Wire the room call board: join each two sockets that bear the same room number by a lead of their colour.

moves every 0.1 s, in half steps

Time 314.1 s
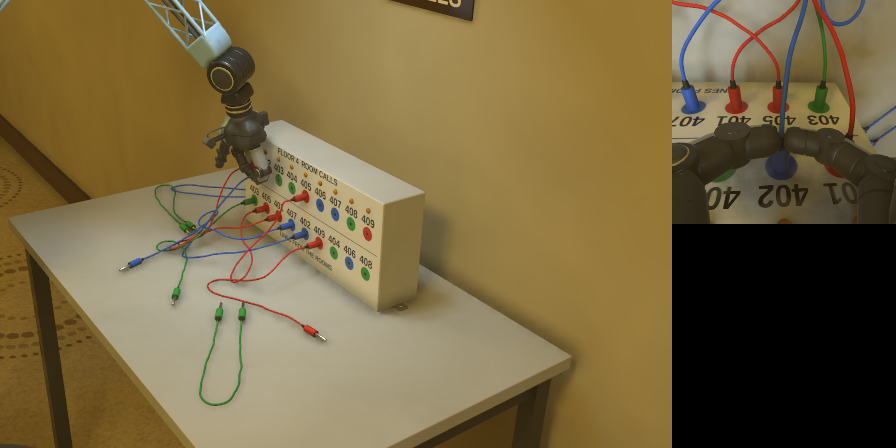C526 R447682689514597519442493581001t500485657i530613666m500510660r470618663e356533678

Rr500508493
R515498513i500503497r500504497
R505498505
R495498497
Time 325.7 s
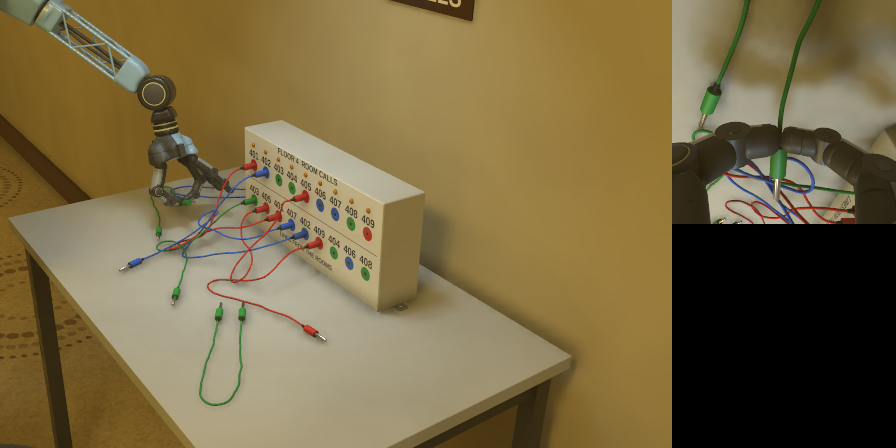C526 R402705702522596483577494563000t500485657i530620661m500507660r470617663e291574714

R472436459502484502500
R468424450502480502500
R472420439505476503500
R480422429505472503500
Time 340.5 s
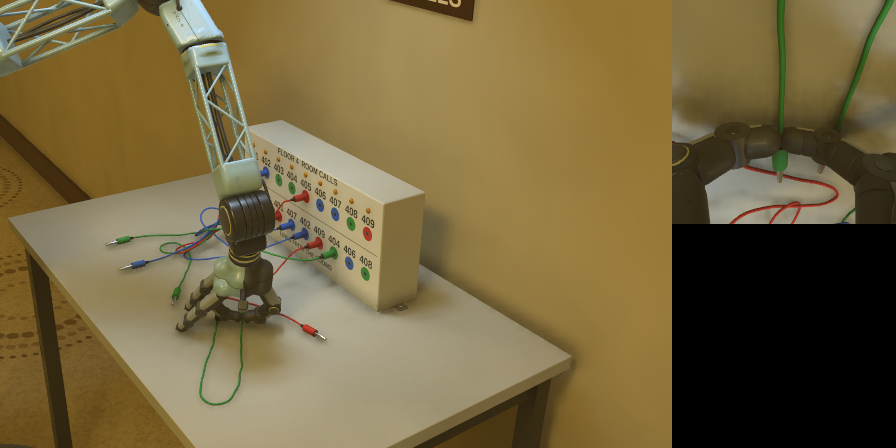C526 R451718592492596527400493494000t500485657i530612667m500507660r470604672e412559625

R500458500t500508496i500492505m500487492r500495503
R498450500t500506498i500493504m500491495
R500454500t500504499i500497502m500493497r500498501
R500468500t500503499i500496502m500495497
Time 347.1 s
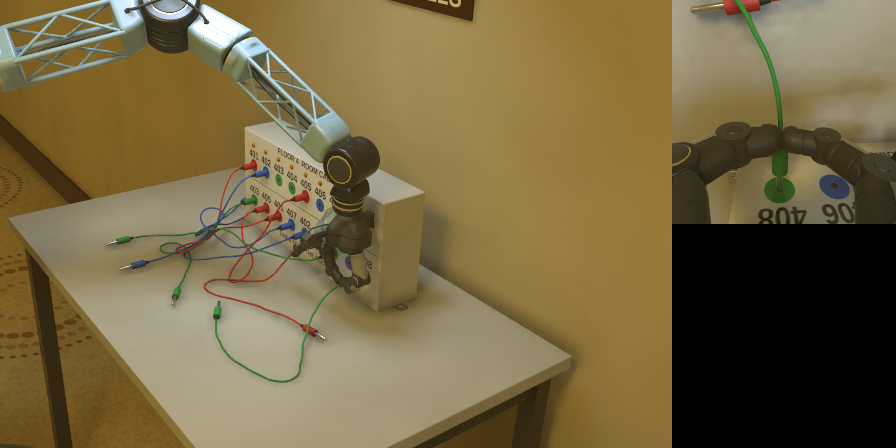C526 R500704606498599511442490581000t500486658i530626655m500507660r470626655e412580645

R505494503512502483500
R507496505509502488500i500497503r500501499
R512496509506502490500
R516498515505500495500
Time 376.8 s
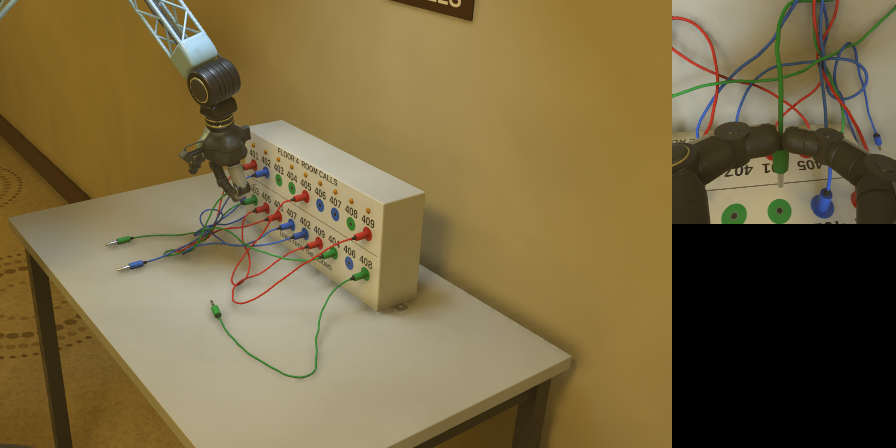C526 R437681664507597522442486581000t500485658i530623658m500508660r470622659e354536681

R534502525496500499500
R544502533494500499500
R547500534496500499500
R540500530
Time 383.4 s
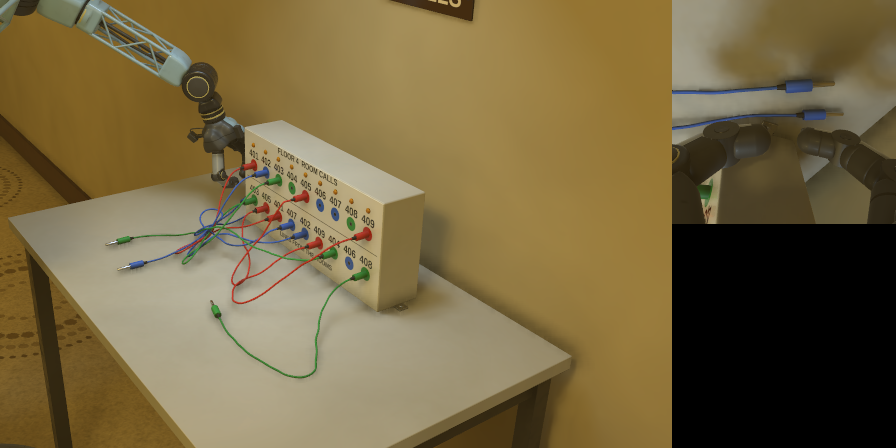C526 R433702734533594505542481589020t500477658i530625657m500521660r470623659e312579716

hold
hold
R501508496
R502520491502500500500
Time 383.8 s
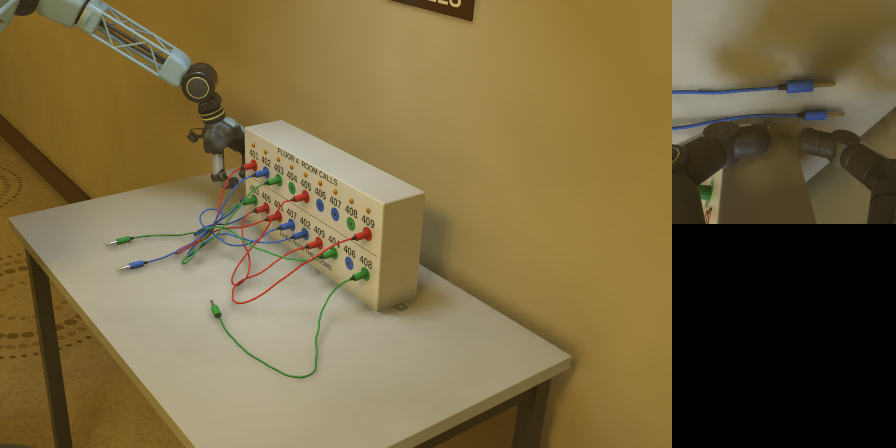C526 R433702733533594505542481589020t500477658i530625657m500521660r470623659e312579716

R503542485503500497500
R504556483505500497500
R502564483
R502560489504502499500
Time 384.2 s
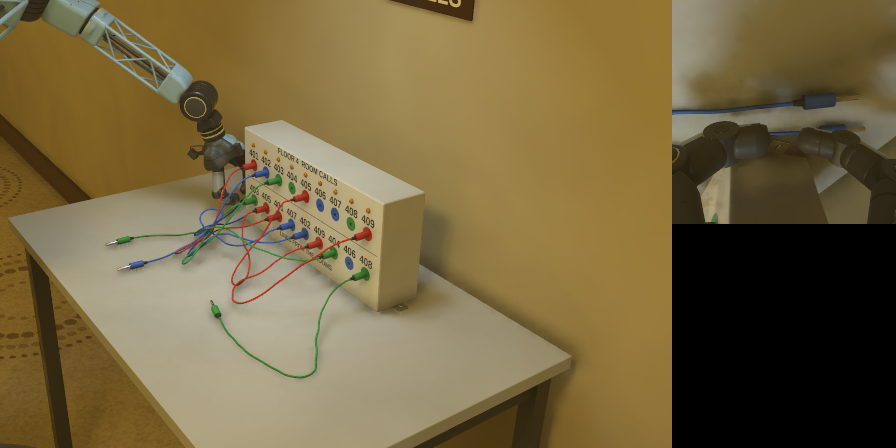C526 R434714730534594507542478588020t500477658i530625657m500521660r470623659e316582716

R499546494
R494528499
R484510502
R468506503500502500500
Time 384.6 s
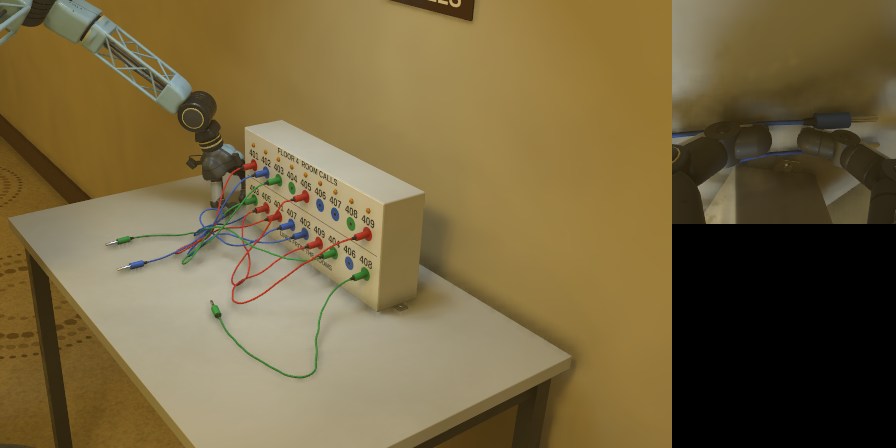C526 R432719730534594507542477588019t500478657i530625657m500521660r470623659e317585717

R450506507500504500500t500499501
R438504508500506500500
R432504509500506500500t500498502
R432504507500506500500
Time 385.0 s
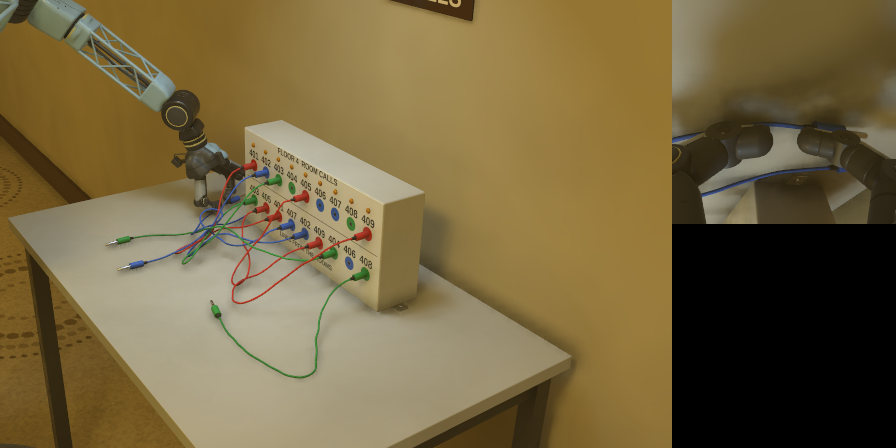C526 R421719731535594506545478586018t500479657i530625657m500521660r470623659e308583717

R434504507502506500500t500497503
R434504507502508500500
R432504507500508500500t500496503
R432506507500506500500
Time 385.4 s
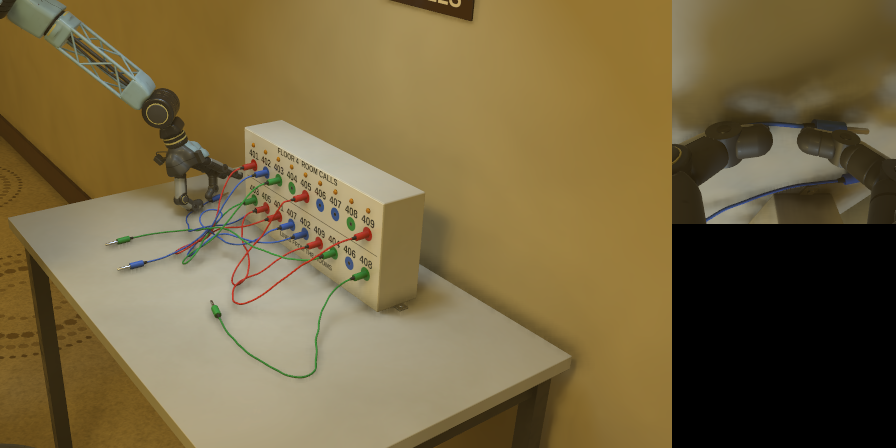C526 R409719733535594504549478584019t500479657i530625657m500521660r470623659e297582717

R432506509500506500500
R434504509500506500500t500496503e435504494
R434504509500506500500
R438504506500506500500t500495503
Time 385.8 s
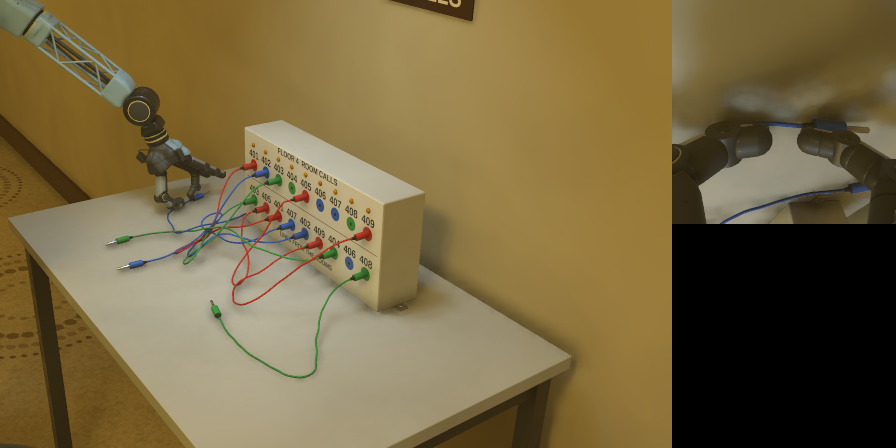C526 R396719734535594503552478582019t500478658i530625657m500521660r470623659e285581716

R454498504
R472488502
R490466502502502500500
R508448500t500499500
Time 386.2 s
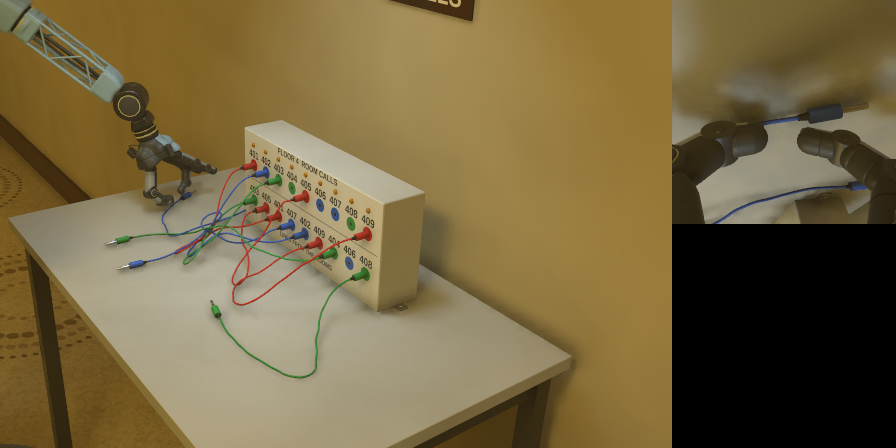C526 R391716735535594503553477582023t500474660i530625657m500521660r470623659e279579714

R532448497500504500500t500502498
R554464496498506502500t500503498
R579480494498508502500
R591492493498508502500
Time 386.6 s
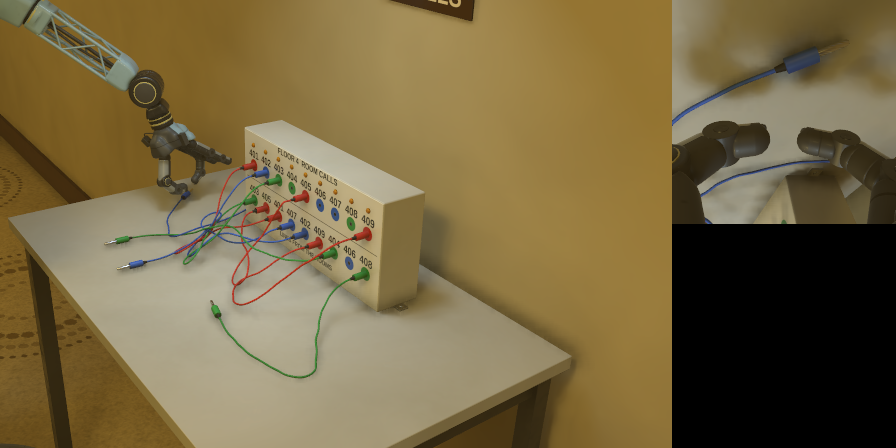C526 R403708734534594501557478579021t500476658i530625657m500521660r470623659e284577715

R599498492498508500500
R599498494498508500500
R597498494500508500500
R597496492500508500500
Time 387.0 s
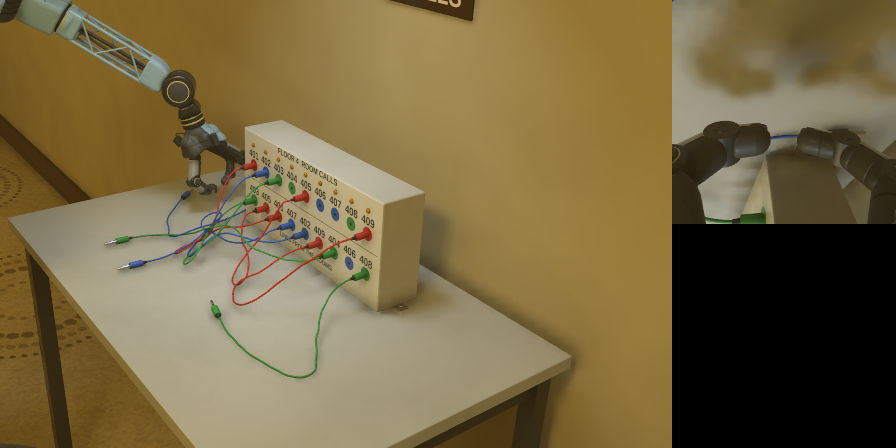C526 R420708733534594498561480576020t500477658i530625657m500521660r470623659e299583717

R597498492500508500500
R595498493500508500500
R588500492500508500500
R579498494500508500500
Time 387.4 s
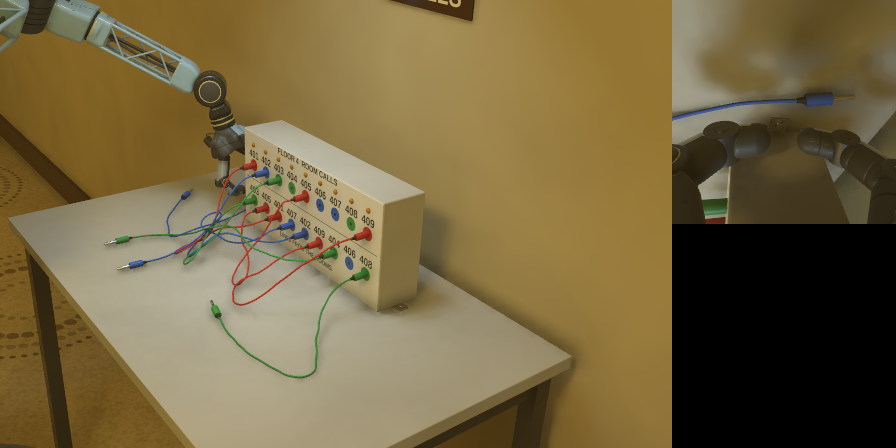C526 R439707731533594495566481573020t500477658i530625657m500521660r470623659e315590718

R556498495
R536498498500502500500
R514500499
hold
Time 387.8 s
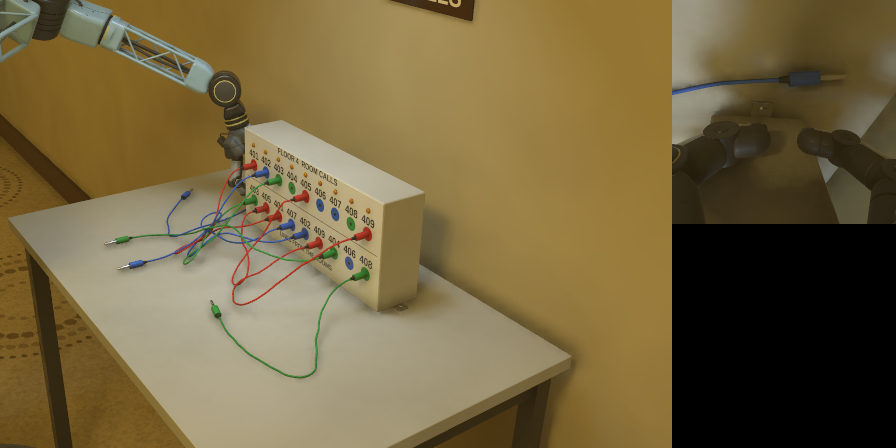C526 R448707731532594494568481571020t500477658i530625657m500521660r470623659e322593717

R500500500
hold
hold
R498508500
R495520503502500500500
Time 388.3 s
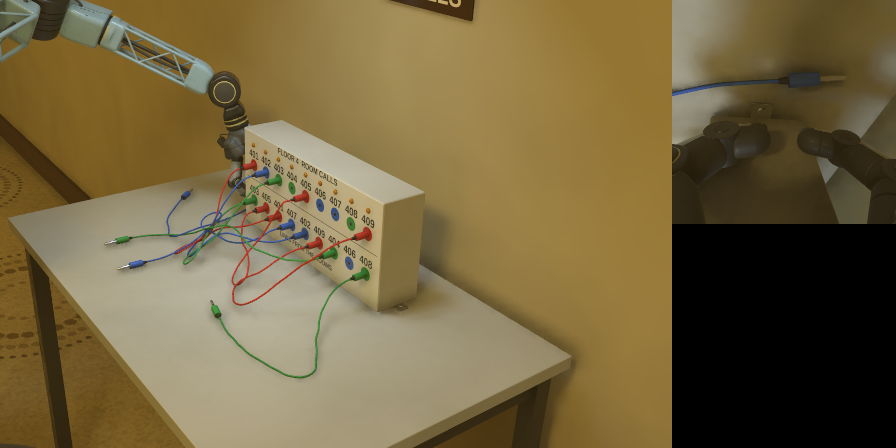C526 R448708731533594494567481571020t500477658i530625657m500521660r470623659e322593717

R489536507
R485546507502500498500
R485546507502500498500
R487540507
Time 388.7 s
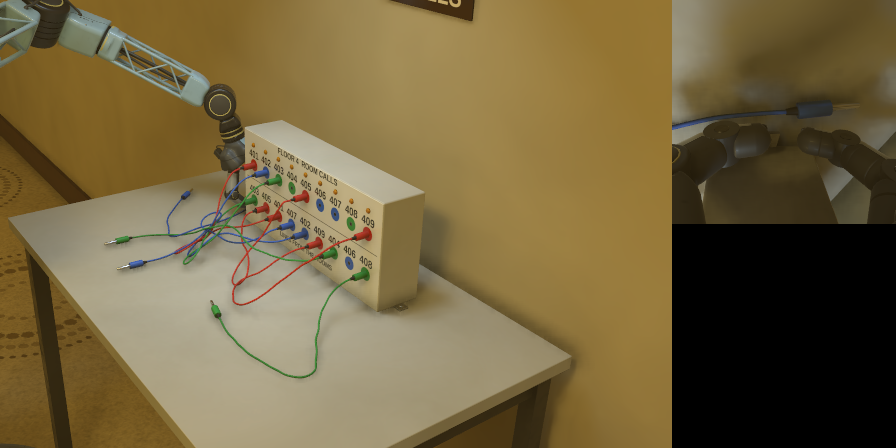C526 R445717732534594495567480571020t500477658i530625657m500521660r470623659e321598718

R491526506
R488514509502498500500
R475506516502496500500
R458506524500494500500
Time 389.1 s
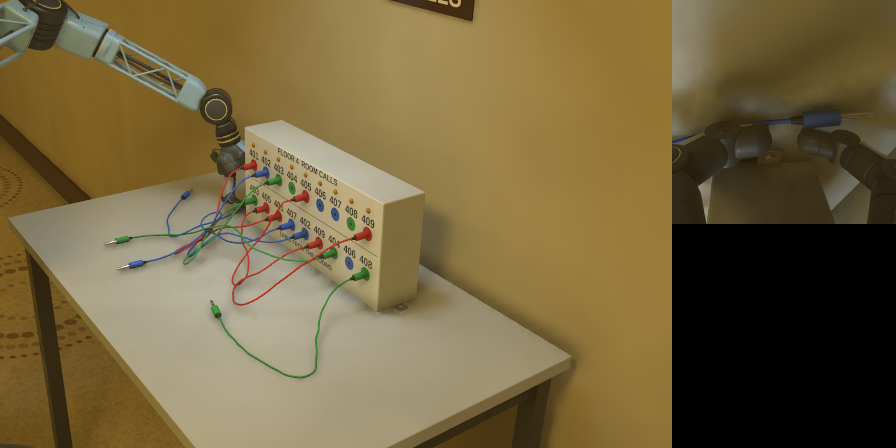C526 R442719734534594496566479572019t500478657i530625657m500521659r470623659e319599718

R448506531500494500500m500500501
R444504533500492500500e458488504
R444504533502492500500
R444506533500492500500t500498501
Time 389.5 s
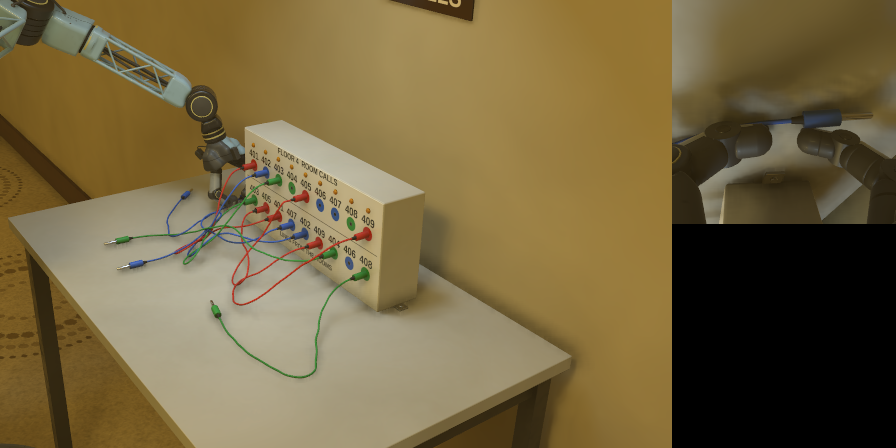C526 R432719741534594498562479576019t500478657i530625657m500521660r470623659e311597719

R449504528500494500500
R456500524500494500500
R475488514m500500501
R489472505500496500500t500498501m500500501
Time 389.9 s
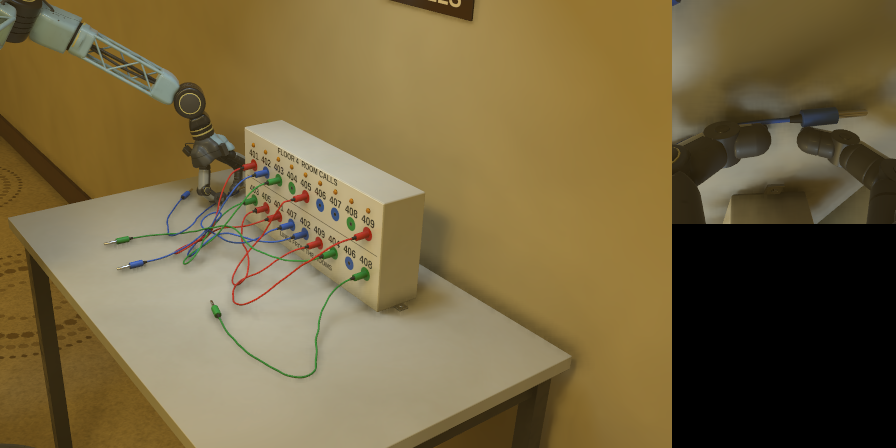C526 R424718745534594499559479578020t500477658i530625657m500521661r470623659e304595719

R498462500500492500500
R500462500498482500500t500501500
R500474498497470503500t500501500m500500499
R500484500497458503500
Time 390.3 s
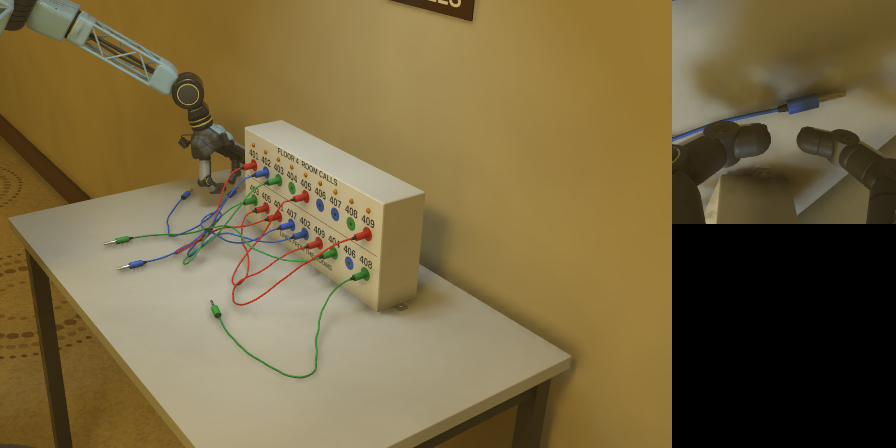C526 R424711745533594503547481586020t500477658i530625657m500521660r470623659e304588718

R500490498497448503500
R498490500496444501500
R498488500494442501500
R498488500494440501500
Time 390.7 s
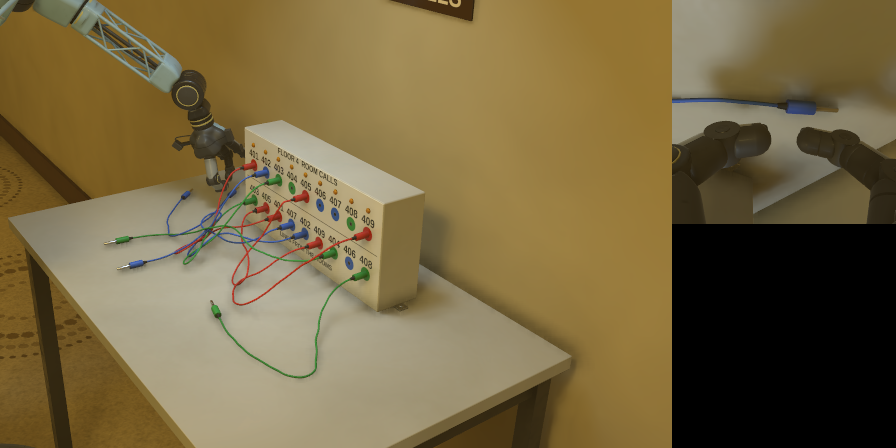C526 R424709745530595512510484598020t500477658i530625657m500521660r470623659e312576715

R500488498494440501500
R500488498494440501500
R498490498494442501500
R500490500496442499500
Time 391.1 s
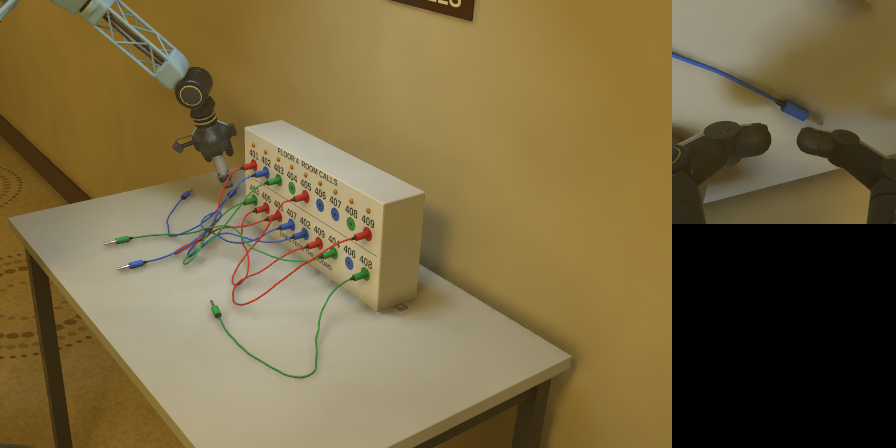C526 R423707745523595519470488595020t500477658i530625657m500521660r470623659e321567711

R500490498496440499500
R500488498496440499500
R500488498496442499500
R498490500498446498500
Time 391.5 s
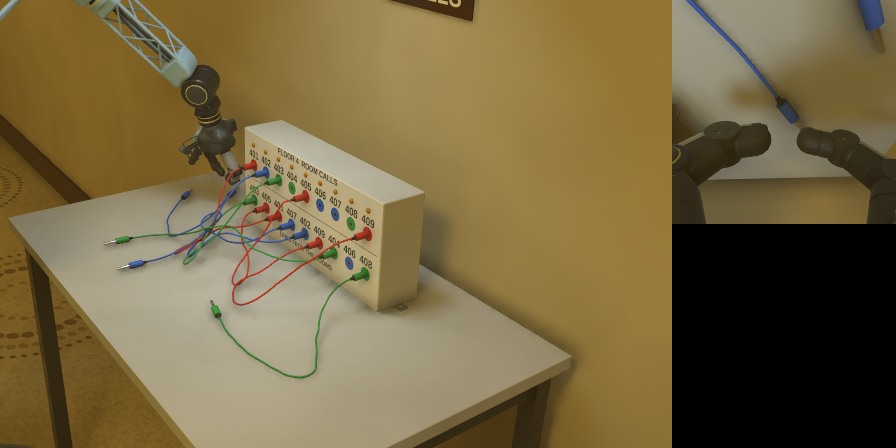C526 R423705745517596524438491578020t500477658i530625657m500521660r470623659e329561707

R500492500497452497500
R500494498498462498500
R500494500498474498500
R500496498500484500500
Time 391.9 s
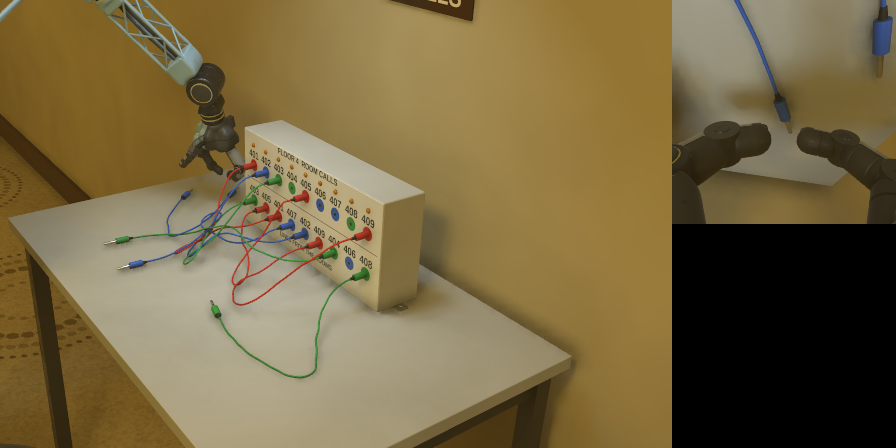C526 R423704745511596526419494558020t500477658i530625657m500521660r470623659e334559705

R500498498
hold
hold
hold
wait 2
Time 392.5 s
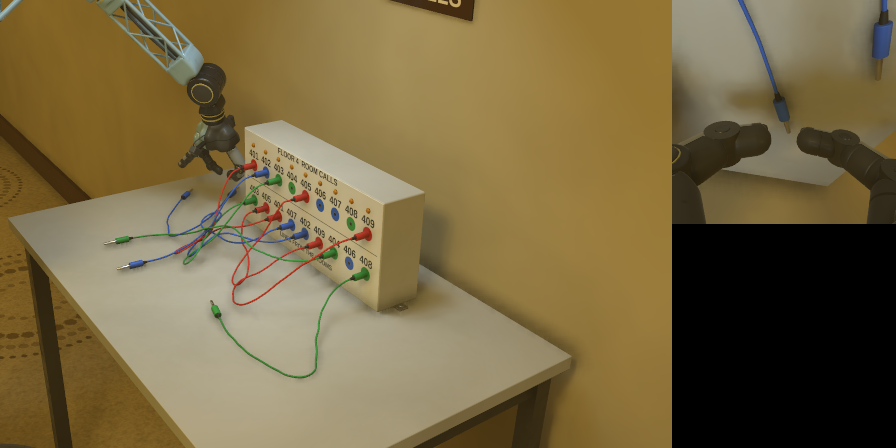C526 R423704745510596527417494555020t500477658i530625657m500521660r470623659e335558704

R500502500
hold
hold
hold
R500504500498498500500
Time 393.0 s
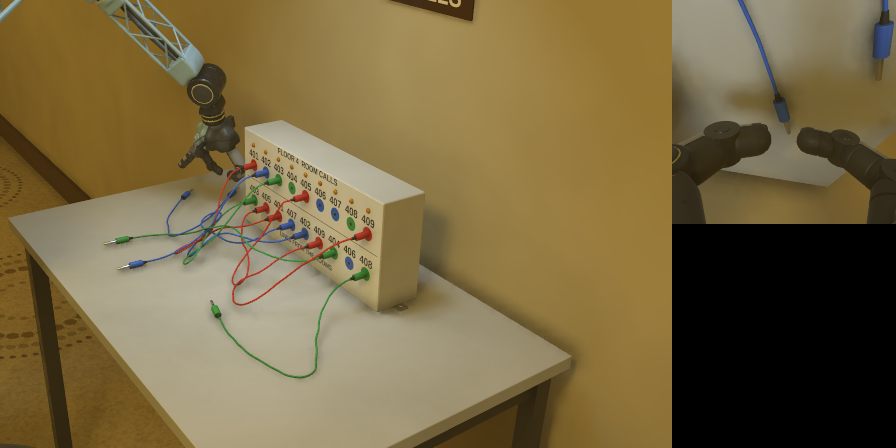C526 R423704745510596527417494555020t500477658i530625657m500521660r470623659e335558704

R500510502496494501500
R503522503495488503500
R507532503495484503500
R509548502493484504500
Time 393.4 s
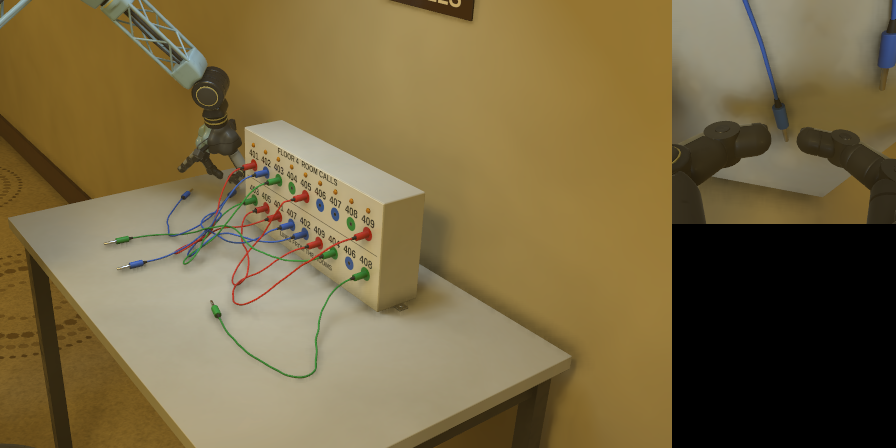C526 R423707746508597525414494551020t500477658i530625657m500521660r470623659e337563706

R507558503493484504500
R503556503
R502546502
R500530500500498500500
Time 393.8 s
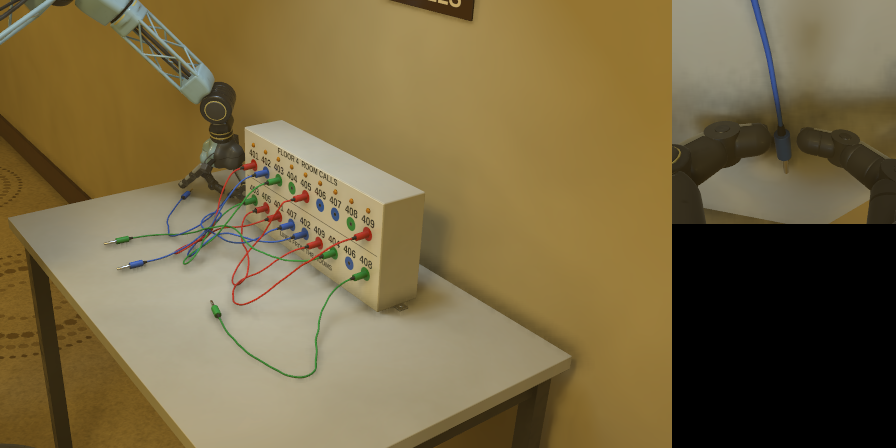C526 R424719746504598521410494543020t500477658i530625657m500521660r470623659e341572708

R500520498
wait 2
Rt500499501
hold
Rt500498502
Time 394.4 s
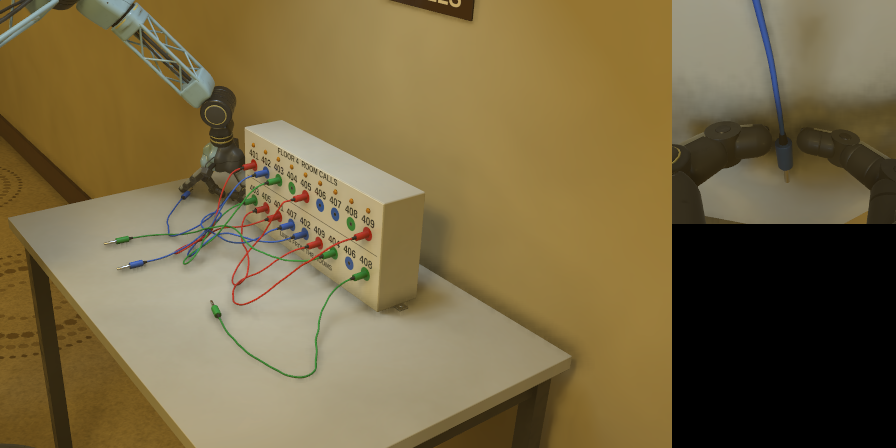C526 R424720746504598521410495542019t500478657i530625657m500521660r470623659e341574708

Rt500502501m500497500r500502498
R500506500t500503501m500495500
hold
Rt500503501m500495500
Rm500495500
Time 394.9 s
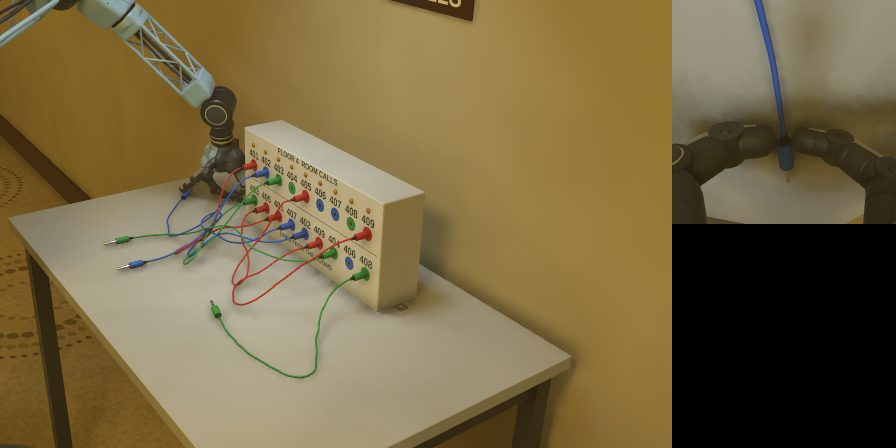C526 R424720746504598521410495542012t500481656i530625657m500516660r470622659e341574708

Rt500502501
Rt500502501m500496500
Rt500503501m500496500
Rt500499501m500499500
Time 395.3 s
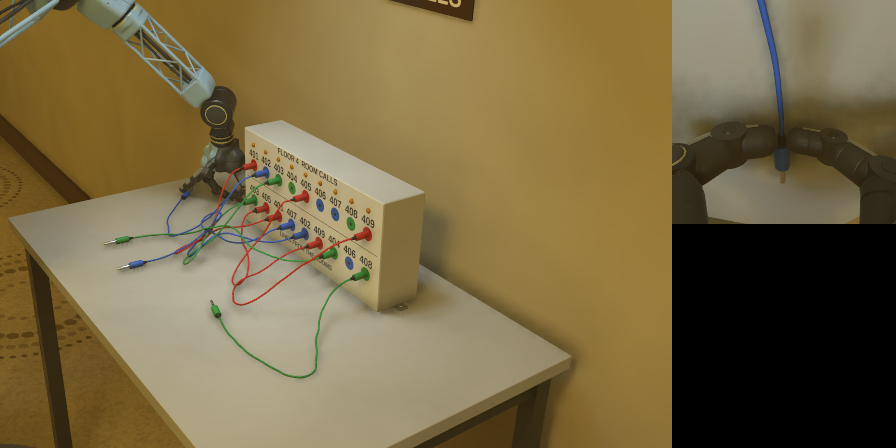C526 R424720746504598521410495543005t500483657i530625657m500512660r470622660e341574708

Rt500501500i500498502m500496498r500501499
Rt500504498i500494505m500491495r500497502
Rt500506497i500491508m500488493r500493505
Rt500508498i500492507m500489494r500492506
